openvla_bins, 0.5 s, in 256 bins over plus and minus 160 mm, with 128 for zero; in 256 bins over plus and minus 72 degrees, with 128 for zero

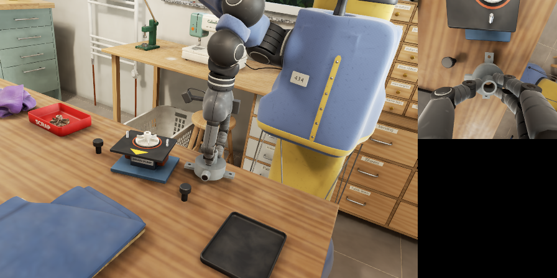R 7 36 798, -11 86 50, 23 -47 85, 19, tips 0 -21 176, 15 20 178, -15 20 179. Camera 1285, 11 -88 -46

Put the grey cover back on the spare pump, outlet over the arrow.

110 54 95 128 128 128 6 128 131 126 128 126 127 128 126 126
